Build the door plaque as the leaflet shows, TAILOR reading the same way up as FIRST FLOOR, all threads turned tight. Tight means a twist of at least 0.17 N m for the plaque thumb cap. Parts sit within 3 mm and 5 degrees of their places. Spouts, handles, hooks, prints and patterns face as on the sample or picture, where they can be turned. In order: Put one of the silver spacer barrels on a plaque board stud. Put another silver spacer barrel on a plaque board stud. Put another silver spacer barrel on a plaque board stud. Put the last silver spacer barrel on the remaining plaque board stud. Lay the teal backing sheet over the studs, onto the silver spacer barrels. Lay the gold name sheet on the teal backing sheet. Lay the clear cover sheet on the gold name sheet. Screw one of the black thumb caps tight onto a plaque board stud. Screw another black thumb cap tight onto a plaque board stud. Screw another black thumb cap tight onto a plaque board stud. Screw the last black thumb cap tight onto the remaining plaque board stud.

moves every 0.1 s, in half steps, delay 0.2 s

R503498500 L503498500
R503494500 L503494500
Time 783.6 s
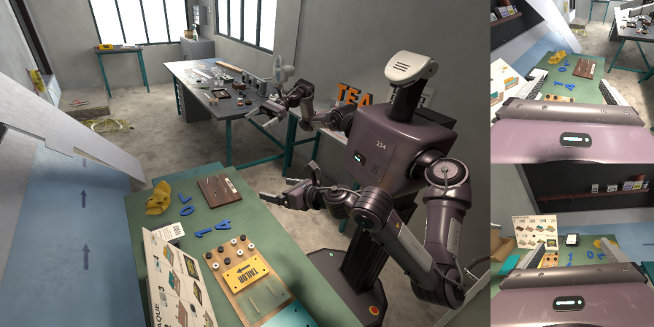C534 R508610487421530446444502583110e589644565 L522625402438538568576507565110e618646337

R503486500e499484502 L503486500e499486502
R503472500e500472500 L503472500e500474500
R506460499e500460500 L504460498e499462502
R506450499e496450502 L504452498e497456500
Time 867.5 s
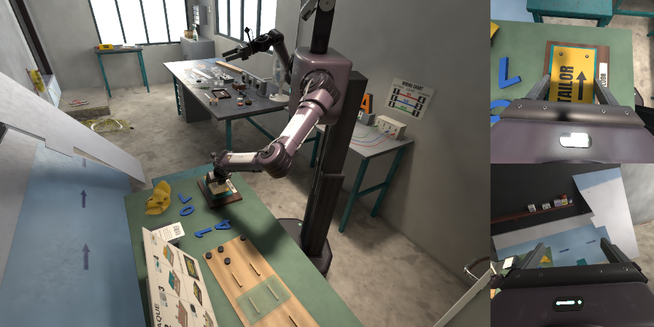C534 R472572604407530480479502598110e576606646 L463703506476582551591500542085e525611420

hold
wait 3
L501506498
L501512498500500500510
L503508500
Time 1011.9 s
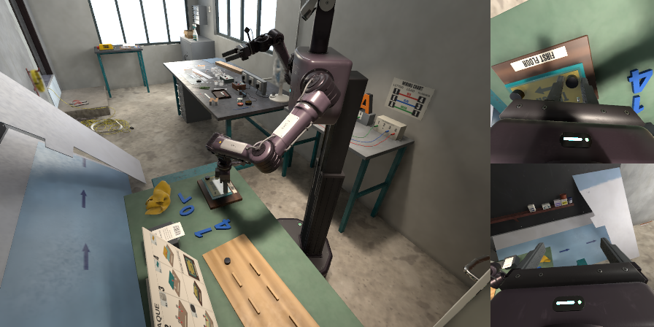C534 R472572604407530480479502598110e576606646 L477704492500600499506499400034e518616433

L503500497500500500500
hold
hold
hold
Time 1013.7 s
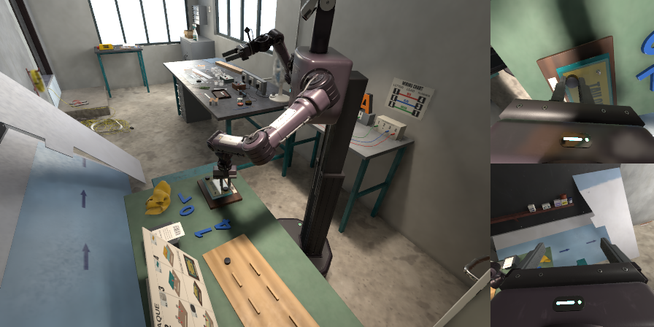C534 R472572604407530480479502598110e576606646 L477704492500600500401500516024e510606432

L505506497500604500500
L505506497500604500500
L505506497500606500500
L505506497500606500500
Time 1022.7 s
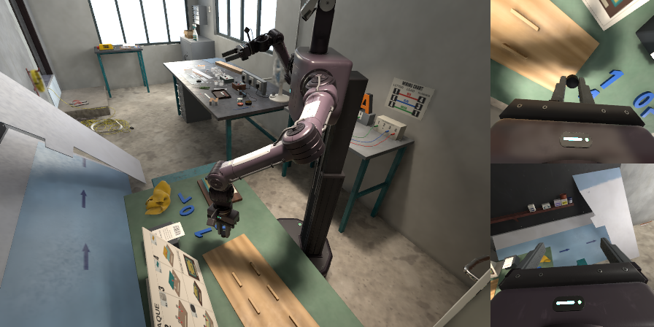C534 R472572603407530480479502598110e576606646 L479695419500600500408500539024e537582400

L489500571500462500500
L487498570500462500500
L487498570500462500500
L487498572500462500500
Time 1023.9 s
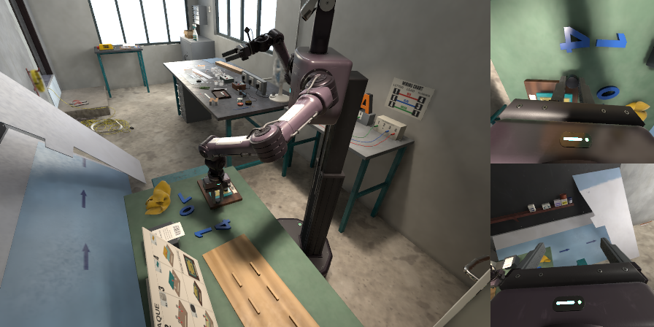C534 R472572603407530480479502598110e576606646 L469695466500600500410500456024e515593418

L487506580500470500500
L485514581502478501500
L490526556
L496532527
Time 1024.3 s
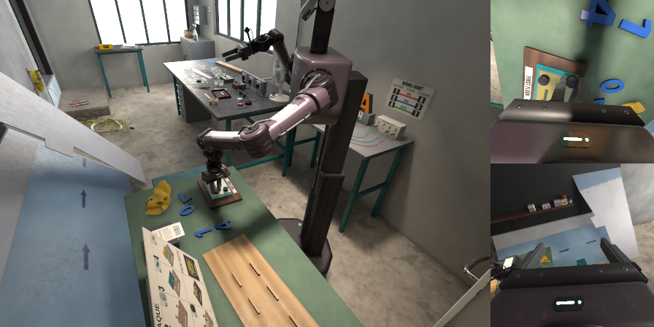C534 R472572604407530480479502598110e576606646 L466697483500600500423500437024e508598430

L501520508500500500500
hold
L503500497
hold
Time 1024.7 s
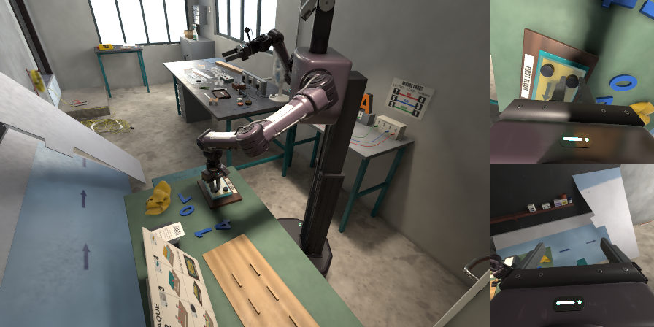C534 R472572604407530480479502598110e576606646 L465701487500600500423500436024e506601434

hold
L501498498
hold
hold
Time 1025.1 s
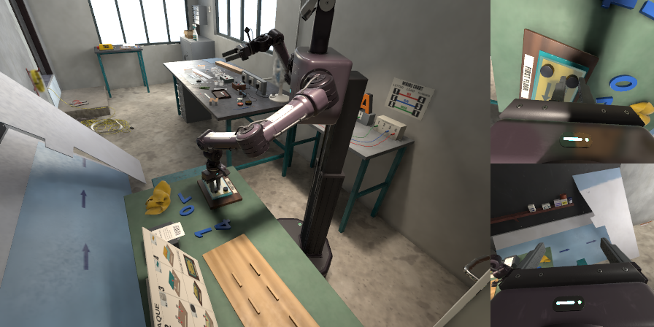C534 R472572604407530480479502598110e576606646 L465702487500600500423500436024e506601434

hold
hold
hold
L502500494
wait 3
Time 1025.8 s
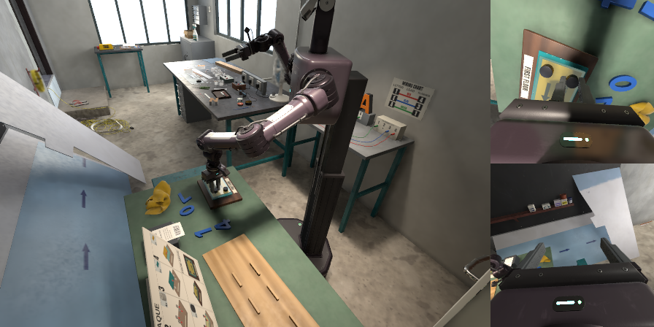C534 R472572604407530480479502598110e576606646 L465702487500600500423500436024e507601434

L501500498
L500500497499500502500
L500502497
L501502498
L501504498
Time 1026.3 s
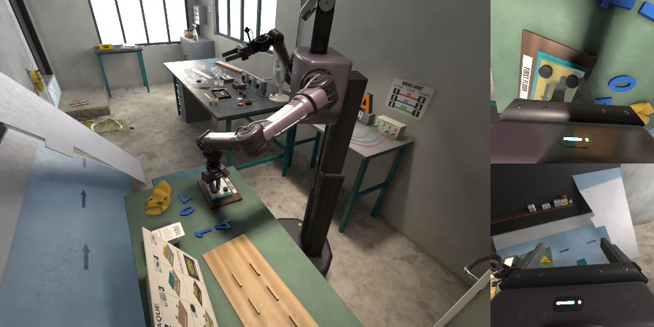C534 R472572604407530480479502598110e576606646 L464702486500600500423499436024e507601434

L501504498
L503504497
L503508497
L503510497
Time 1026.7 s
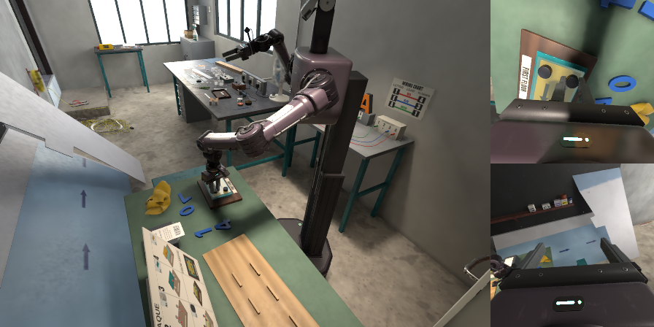C534 R472572604407530480479502598110e576606646 L464702486500600500423499436024e506601434

L503512497
hold
hold
L503500497
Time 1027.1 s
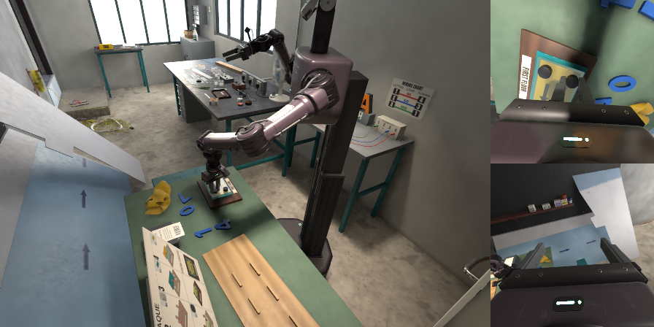C534 R473572604407530480479502598110e576606646 L464702486500600500423500436024e506601435

L503492497
L503490500
hold
L504494498
hold
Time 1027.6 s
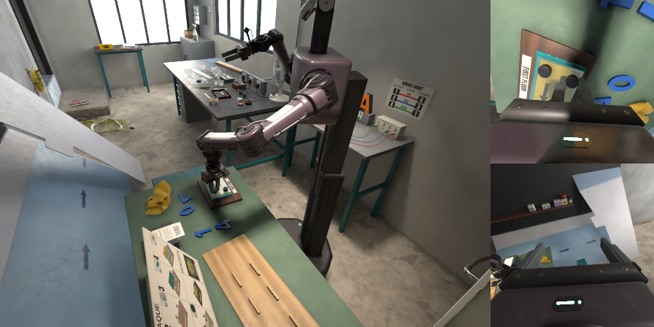C534 R472572604407530480479502598110e576606646 L464701487500600500423500436024e507601434

hold
hold
L501500498
hold
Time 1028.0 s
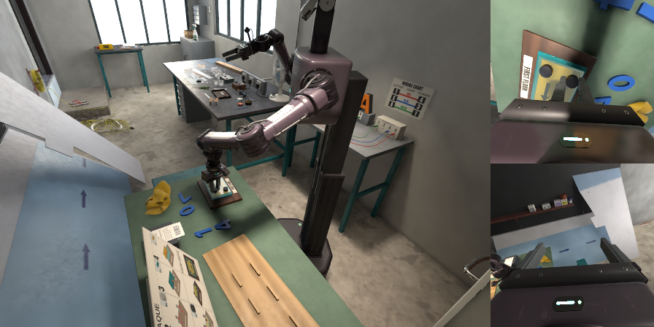C534 R472572604407530480479502598110e576606646 L465701486500600499423499436024e507601434

hold
L502502501
L500506503
L502506501
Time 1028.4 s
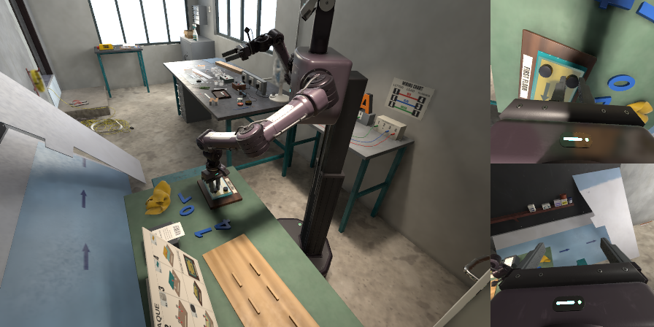C534 R472572604407530480479502598110e576606646 L464701487500600500423499436024e507601434

L503504500
L503502500503500500500
L504502498
L503504497500500500500
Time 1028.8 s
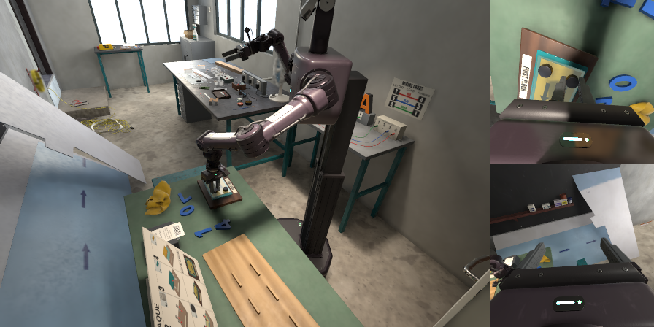C534 R472572604407530480479502598110e576606646 L464702487500600500423500436024e507601435

L501506498
L501504498
L500506500
hold
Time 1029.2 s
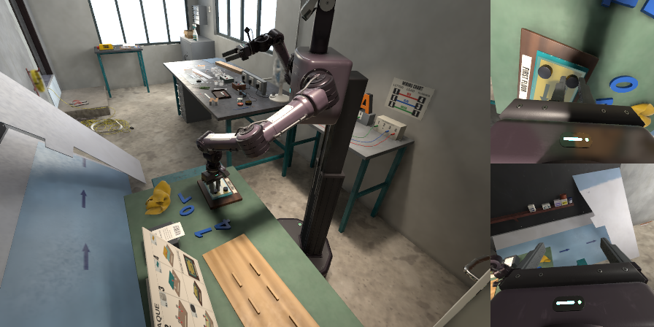C534 R472572604407530480479502598110e576606646 L465703487500600500423500436024e507602435

hold
hold
L501506498502544501500
L503506500502588501500e486480507
L503506500499602502500
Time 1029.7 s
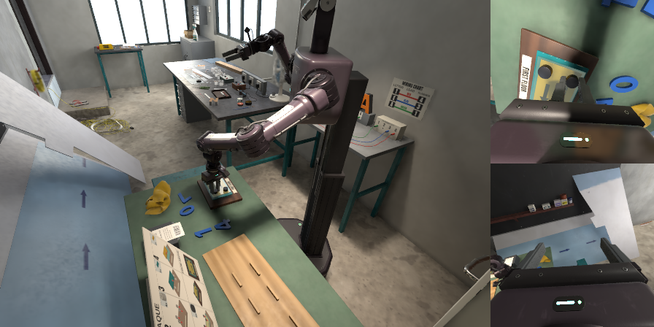C534 R472572604407530480479502598110e576606646 L465703487500600500421500439024e506601435

L503506500499604502500
L503506500500606500500
L503506500500606500500e484474513
L503506500502606501500
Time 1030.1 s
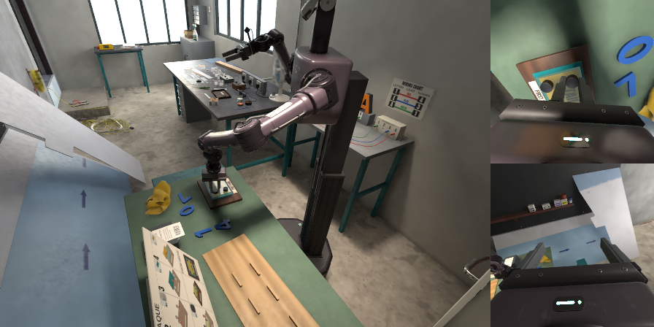C534 R472572604407530480479502598110e576606646 L465703487500600500401500511024e503596436

L503506500502606501500
L503506500500606500500
L503504500500606500500e485474519
L501504498502606501500
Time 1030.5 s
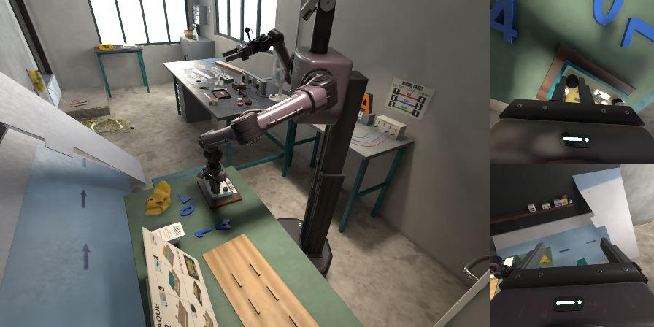C534 R472572604407530480479502598110e576606646 L465703487500600500438500578024e500590439

L503504497502606501500
L503504497502606501500e493490512
L503504497500606500500e499502504
L501504498500606500500e500506503
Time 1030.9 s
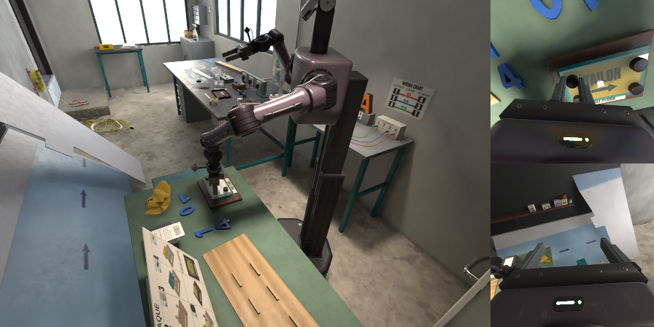C534 R472572604407530480479502598110e576606646 L465703487500600500512500599024e498585441

L501504498502606501500e500504500
L501504498500606500500e500502503
L501504498500606500500e502506501
L501504498500606500500e502506501
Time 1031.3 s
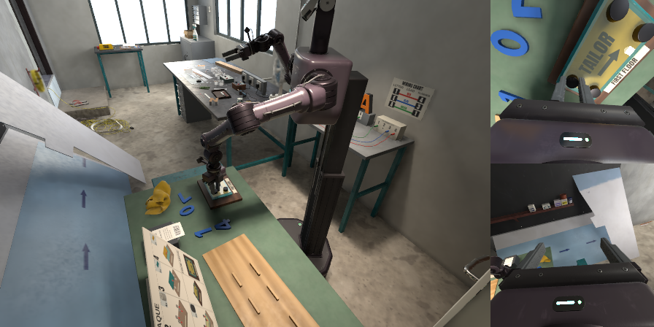C534 R472572604407530480479502598110e576606646 L465703487500600500579500561024e498585441

L501504498500606500500
L501504498500606500500e492486516
L501502498500606500500
L501502498500606500500
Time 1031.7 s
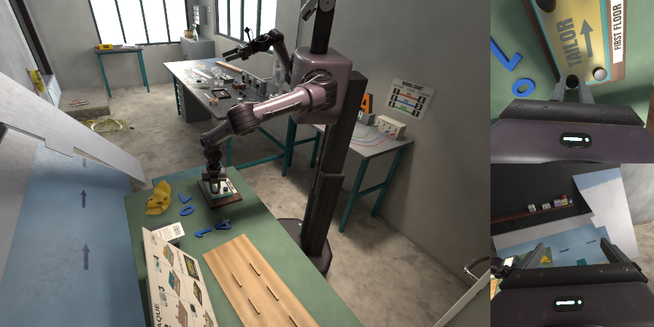C534 R472572604407530480479502598110e576606646 L465703486500600500599500486024e497583442

L501502498500598500510
L501502498500562500500
hold
L501502498500504500500
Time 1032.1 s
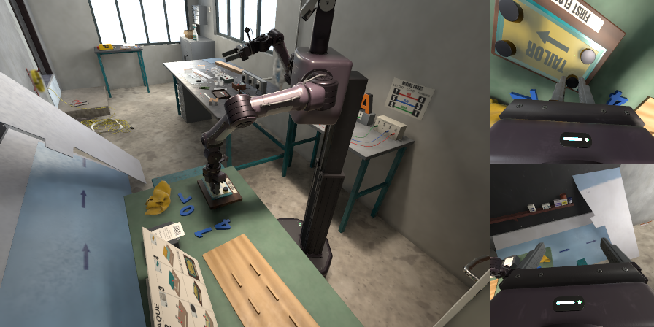C534 R472572604407530480479502598110e576606646 L464703487500600500565500424024e495578446

hold
hold
hold
hold
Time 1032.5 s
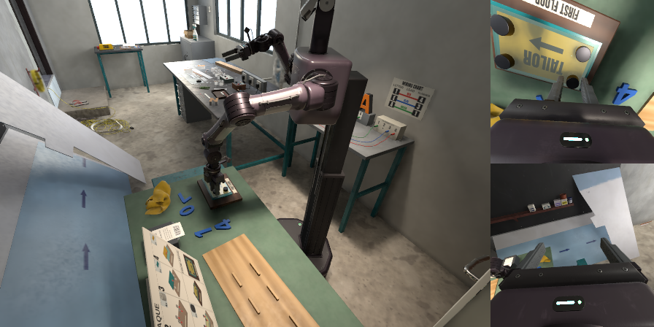C534 R472572604407530480479502598110e576606646 L464704487500600500561500421034e495579446

L501498498502492501500
L501500498500454500500
L503500497500414500500
L501500498500396500500
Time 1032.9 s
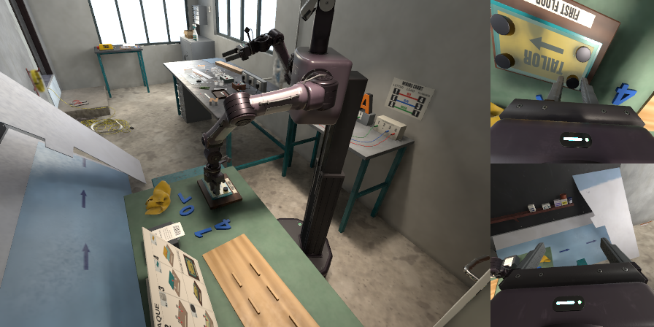C534 R472572604407530480479502598110e576606646 L464704487500600500567500426034e496580445

L501498498500392500500
L503498500500392500500
L503500497502392501500
L501500498502392501500
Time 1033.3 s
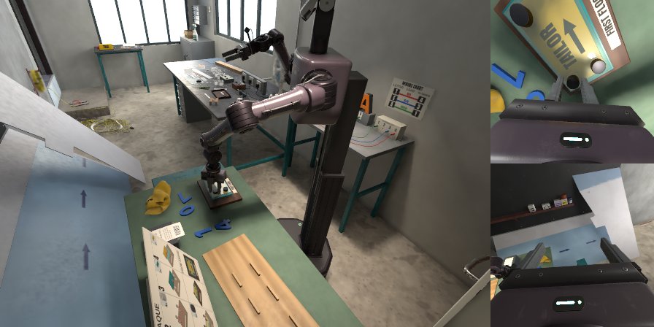C534 R472572604407530480479502598110e576606646 L464704487500600500600500494034e498586440

L501498498500392500500
L503498500500392500500
L503500497500392500500
L501500498500392500500
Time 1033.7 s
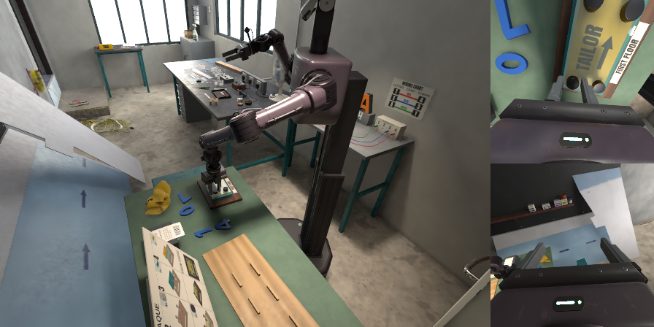C534 R472572604407530480479502598110e576606646 L464704487500600500572500569034e502593437

L503500500500392500500
L503500500500392500500e510518498
L503498497500392500500
L501498498500392500500
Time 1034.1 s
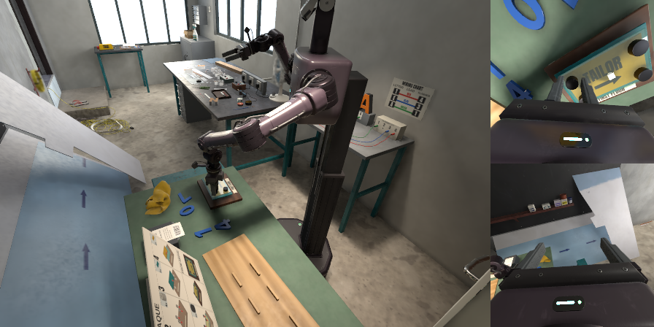C534 R472572604407530480479502598110e576606646 L465704487500600500499500600034e505598435

L503500500500392500500
L503500500500392500500
L501500498500392500500
L503498497500392500500
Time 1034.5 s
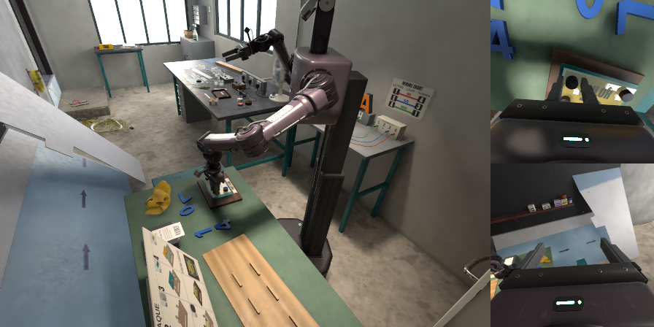C534 R472572604407530480479502598110e576606646 L465704487500600500426500567034e508604435

L503498500500392500500
L503500500500392500500
L503500500500392500500
L501498498502392501500e510516503
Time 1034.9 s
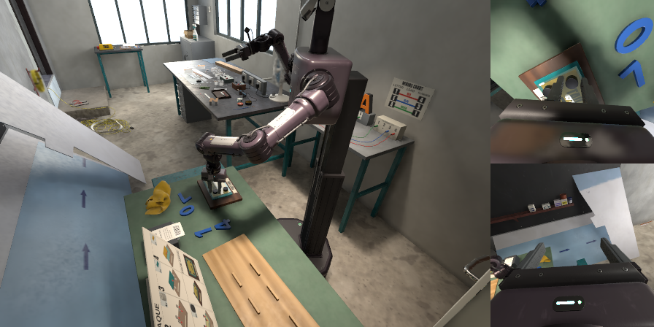C534 R472572604407530480479502598110e576606646 L464704487500600500400500491034e511609435

L501498498502392501500
L503500497500392500500
L504500498501392498500
L503498500500392500500
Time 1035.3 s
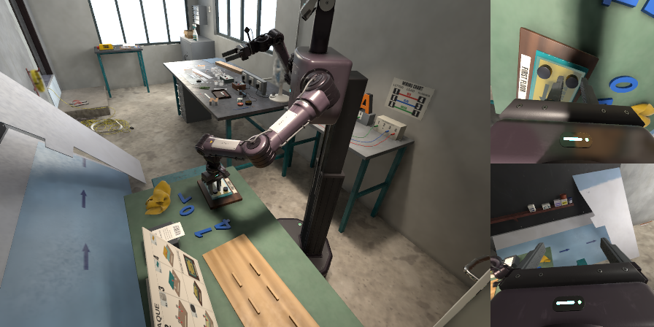C534 R472572604407530480479502598110e576606646 L465704487500600500438500421034e514613435

L501498498500400500500
L501500498500438500500
L501500498500478500500
hold
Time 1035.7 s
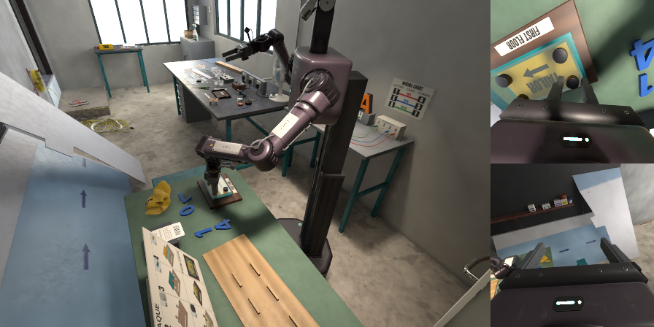C534 R472572604407530480479502598110e576606646 L464704487500600500509500400034e517618437

L501498498500500500480
hold
hold
hold
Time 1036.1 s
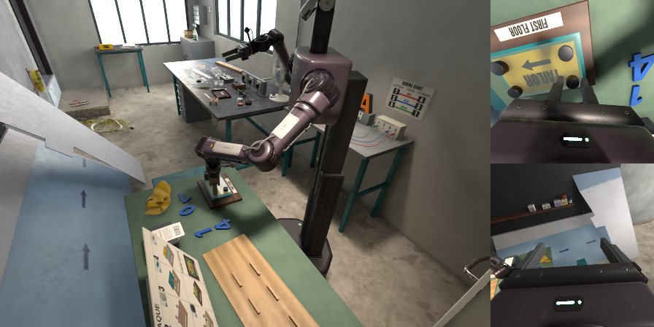C534 R472572604407530480479502598110e576606646 L464704487500600500513500401031e516618437

hold
hold
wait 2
L503500500502546501500
L503500500502592501500
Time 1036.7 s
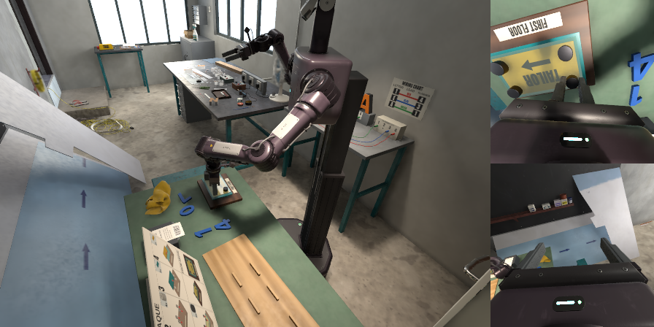C534 R472572604407530480479502598110e576606646 L464704487500600500513500401024e516618437

L503500500500606500500e481476495
L504500501500606500500
L504500501500608500500
L504500501500608500500
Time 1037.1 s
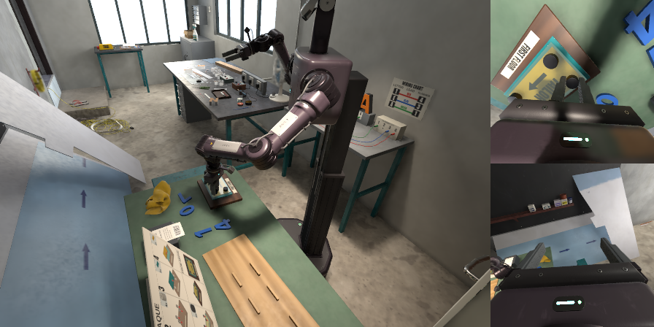C534 R472572604407530480479502598110e576606646 L465704487500600500443500418024e513613435

L504500501500608500500
L504500501500608500500
L504500501500608500500
L506500499500608500500e483474502
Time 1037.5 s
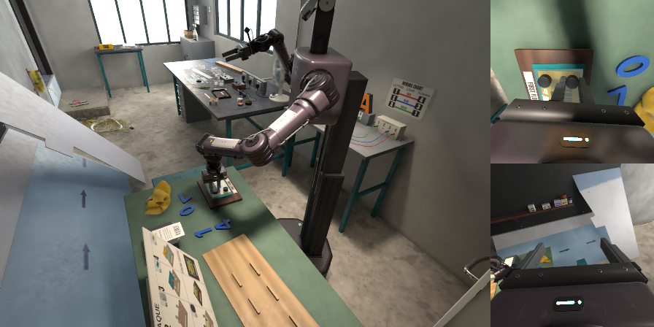C534 R472572604407530480479502598110e576606646 L465704487500600500401500486024e511609435

L506500499500608500500
L506500499500606500500
L506500499500606500500
L504500498500608500500
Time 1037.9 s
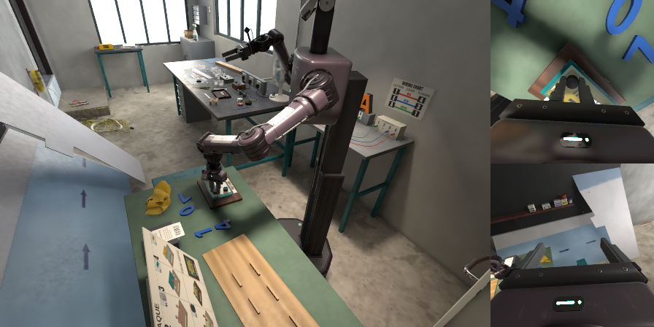C534 R472572604407530480479502598110e576606646 L465704487500600500421500562024e508604434

L504500498500608500500
L504500498500608500500
L504500498500608500500e484472510
L504500498500608500500
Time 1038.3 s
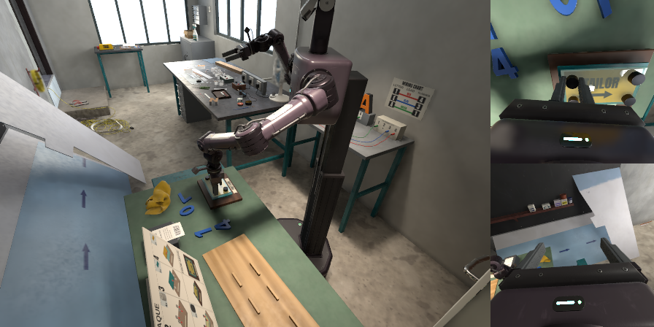C534 R472572604407530480479502598110e576606646 L465704487500600500491500600024e505599435

L504500498500608500500
L504500498500608500500
L504500498500608500500
L503500500500608500500
